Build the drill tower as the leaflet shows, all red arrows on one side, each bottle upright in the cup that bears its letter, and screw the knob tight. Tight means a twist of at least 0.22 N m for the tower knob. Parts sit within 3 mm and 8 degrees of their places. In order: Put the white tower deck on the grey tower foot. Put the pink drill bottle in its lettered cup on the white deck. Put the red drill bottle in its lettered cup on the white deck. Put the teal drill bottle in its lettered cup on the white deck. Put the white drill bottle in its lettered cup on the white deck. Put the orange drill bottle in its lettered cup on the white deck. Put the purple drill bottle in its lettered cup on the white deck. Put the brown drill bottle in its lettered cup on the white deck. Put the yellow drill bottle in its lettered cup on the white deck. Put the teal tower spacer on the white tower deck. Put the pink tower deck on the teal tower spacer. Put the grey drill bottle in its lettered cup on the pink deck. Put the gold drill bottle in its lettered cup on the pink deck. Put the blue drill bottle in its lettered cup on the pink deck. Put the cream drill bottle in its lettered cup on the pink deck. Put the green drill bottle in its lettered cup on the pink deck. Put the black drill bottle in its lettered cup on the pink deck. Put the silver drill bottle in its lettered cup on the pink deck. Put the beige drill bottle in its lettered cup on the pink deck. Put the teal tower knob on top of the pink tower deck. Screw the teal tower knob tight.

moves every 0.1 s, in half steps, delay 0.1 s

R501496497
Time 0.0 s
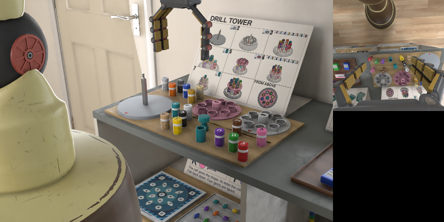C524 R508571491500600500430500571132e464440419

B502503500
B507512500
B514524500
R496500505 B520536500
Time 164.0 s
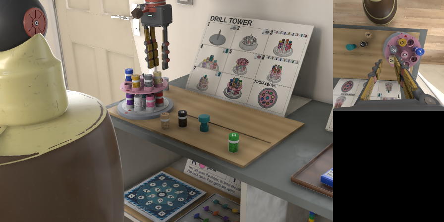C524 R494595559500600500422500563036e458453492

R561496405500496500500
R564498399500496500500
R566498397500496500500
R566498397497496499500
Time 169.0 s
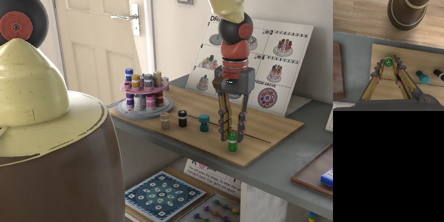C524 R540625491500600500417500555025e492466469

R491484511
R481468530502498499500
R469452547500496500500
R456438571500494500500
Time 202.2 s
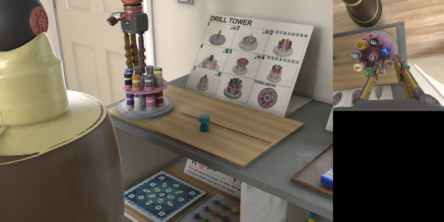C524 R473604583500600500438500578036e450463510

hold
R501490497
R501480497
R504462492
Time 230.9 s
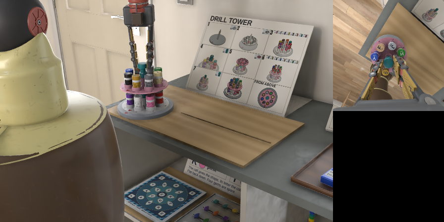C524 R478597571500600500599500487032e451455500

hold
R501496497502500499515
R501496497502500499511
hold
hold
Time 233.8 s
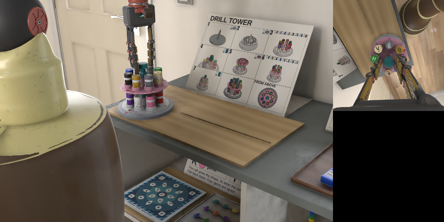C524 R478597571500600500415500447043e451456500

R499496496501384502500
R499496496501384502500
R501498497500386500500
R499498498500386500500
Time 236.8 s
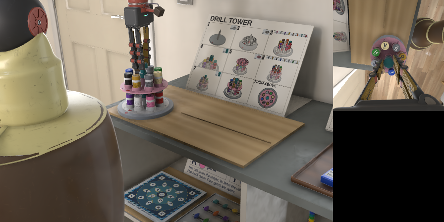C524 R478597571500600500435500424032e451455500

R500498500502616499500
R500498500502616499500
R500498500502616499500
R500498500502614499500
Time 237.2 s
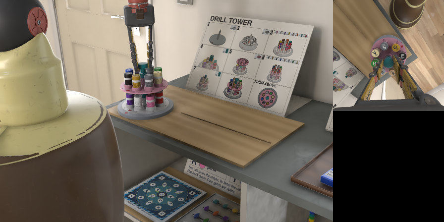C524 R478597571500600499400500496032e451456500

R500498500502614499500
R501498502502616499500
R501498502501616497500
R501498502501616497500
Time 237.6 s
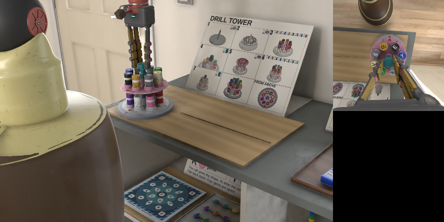C524 R478597571499600500429500571032e451456500

R503498501501616497500
R503496501502616499500
R503496501502616499500
R502496499502616499500
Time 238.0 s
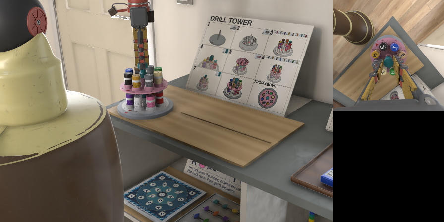C524 R477597571500600500504500600032e451456500

R502496499501616497500
R503496498499616498500
R503496498502616499500
R503496498502616499500
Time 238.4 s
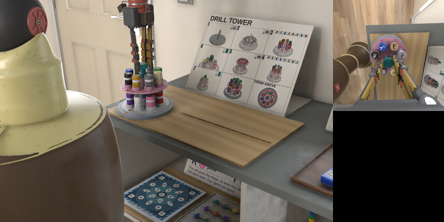C524 R477597571500600500577500564032e451456500

R502498496499616498500
R501498497499608498500
R501496497499568498500
R501496497502528499500
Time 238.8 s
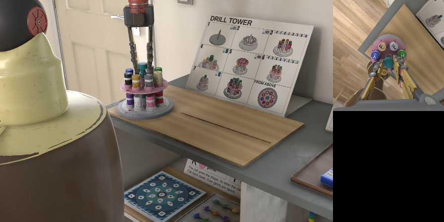C524 R478597571499600500600501492032e451456500

hold
hold
R501496497499498498514
R501496497499498498511
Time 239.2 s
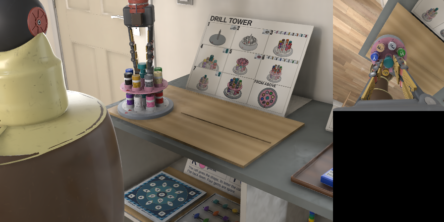C524 R478597571500600500599500487032e451456500

hold
hold
hold
hold
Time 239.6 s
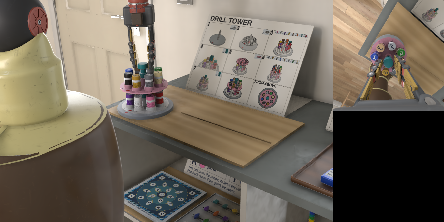C524 R478597571500600500599500487042e451456500

R499498496500494500500
R501498497500458500500
R501496497500416500500
R501496497501394502500
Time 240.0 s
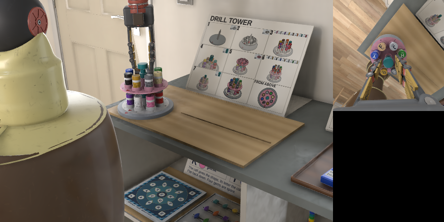C524 R478597571500600500600500507043e451456500

R499496496501390502500
R499496496500392500500
R501496497500392500500
R501496497500390500500
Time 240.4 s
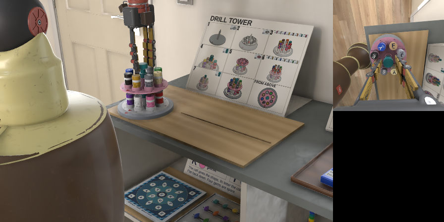C524 R478597571500600500566500575043e451456500

R501498497500390500500
R501496497500390500500
R499496496500390500500
R501496497500392500500
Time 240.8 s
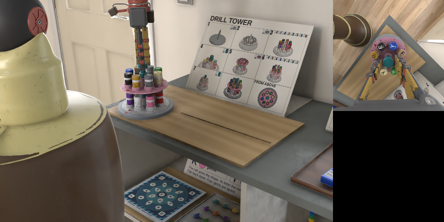C524 R478597571500600500493500600043e451456500

R501498497500392500500
R501498497498390501500
R501496497498390501500
R499496498500392500500
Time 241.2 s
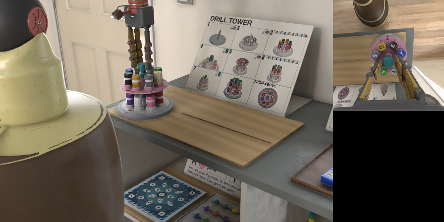C524 R478597571500600500425500566043e451456500

R499496498501392502500
R499496496501390502500
R501496497500398500500
R501496497500434500500
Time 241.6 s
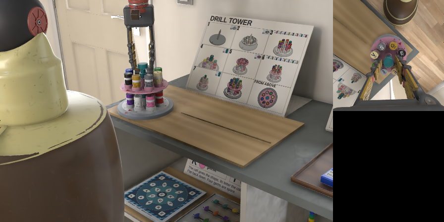C524 R478597571500600500400500494043e451456500

R501496497500474500500
R501496497
R499496496500500500481
hold
hold
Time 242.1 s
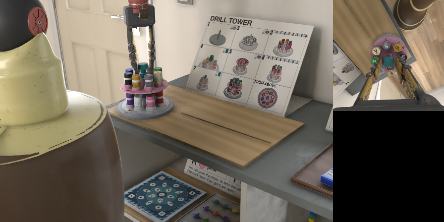C524 R478597571500600500403500474043e451456500

hold
hold
hold
hold
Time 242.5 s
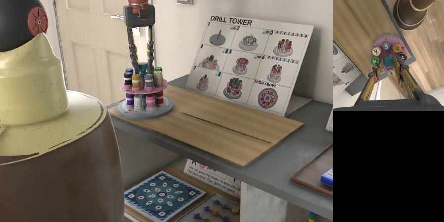C524 R478597571500600500403500474033e451456500

hold
hold
hold
R501496497502544499500
R501496497502588499500
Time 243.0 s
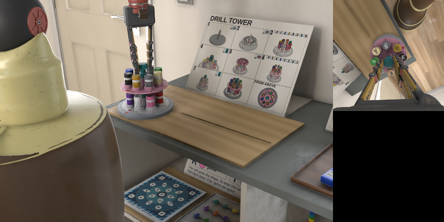C524 R478597571500600500403500474032e451456500

R501498497502608499500
R501498497500608500500
R501496497500610500500
R499496498499610498500
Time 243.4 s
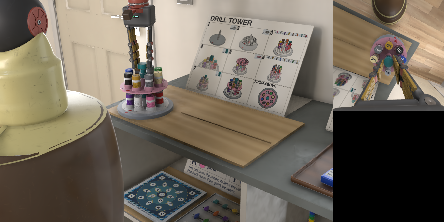C524 R478597571500600500409500541032e451456500

R499496498501610497500
R499496498501608497500
R499498498500608500500
R502498499500610500500
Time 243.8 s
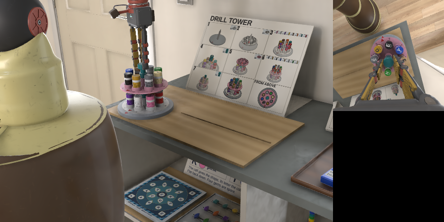C524 R478597571500600500465500594032e451456500

R502498499500610500500
R500498500500610500500
R500498500500610500500
R500498500500604500500
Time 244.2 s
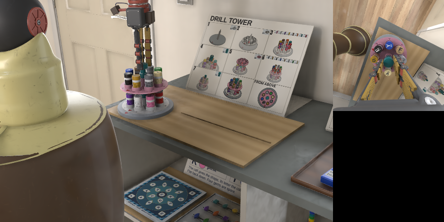C524 R478597571500600500541500591032e451456500

R500496500500568500500
hold
R502498499502506499500
hold
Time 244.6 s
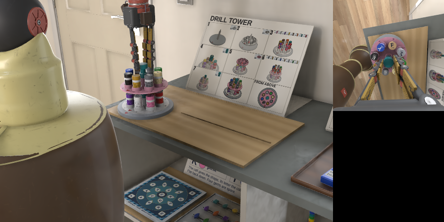C524 R478597571499600499579501562032e451456500

hold
R502498499502538499490
R502498499502572499500
R502498499502560499500
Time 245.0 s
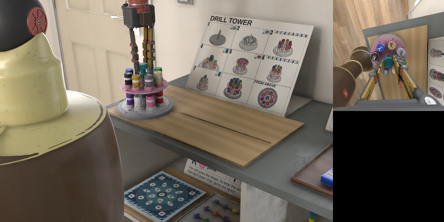C524 R478597571500600500584501554033e451456500

hold
hold
hold
hold
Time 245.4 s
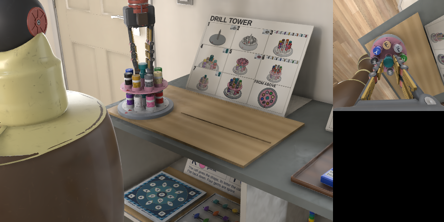C524 R478597571500600500595500531032e451456500

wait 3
R502498499500524500500
R502498499500564500500
R502498499502574499500
R501498497502546499500
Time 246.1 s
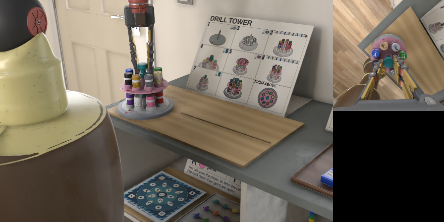C524 R478597571499600499600501504033e451456500

hold
hold
R501498497500502500515
R501498497500500500514
hold
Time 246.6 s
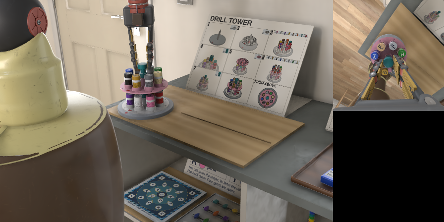C524 R478597571500600500600500493032e451456500

hold
hold
R501496497
hold
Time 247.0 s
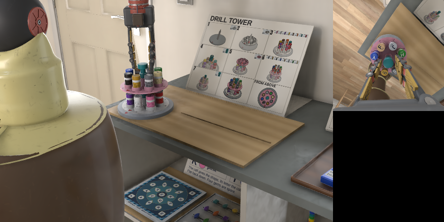C524 R478597571500600500600500493046e451456500

hold
hold
R501492497
R501488497
R499474496
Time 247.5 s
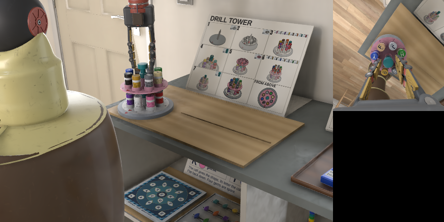C524 R478597571500600500600500493046e451456500

R498462494500500500540
R497444492502500499540
R495434486500500500540
R493424483500500500540
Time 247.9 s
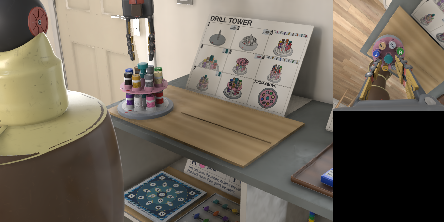C524 R478588571500600501600500493049e449452496

R493422478500500500540
R491424472500500500540
R489428469
R491440472
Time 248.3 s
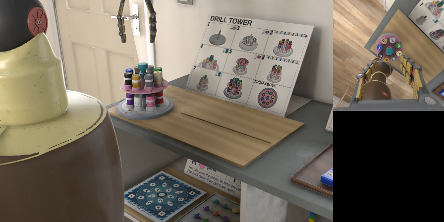C524 R476573566500600501600500493082e446444486

R492452477
R496470483
R498482489
R498492494
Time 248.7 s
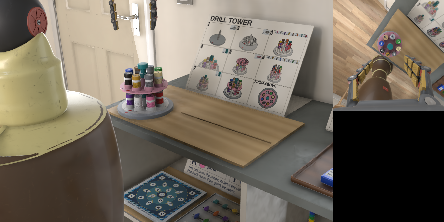C524 R474565562500600501600500493100e443440479

hold
hold
hold
hold
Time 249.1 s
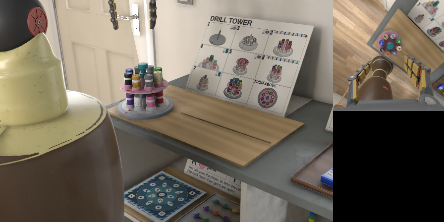C524 R474565562500600501600500493100e443440479

hold
hold
hold
hold
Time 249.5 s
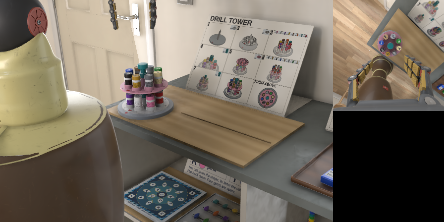C524 R474565562500600500600500493100e443440479

done
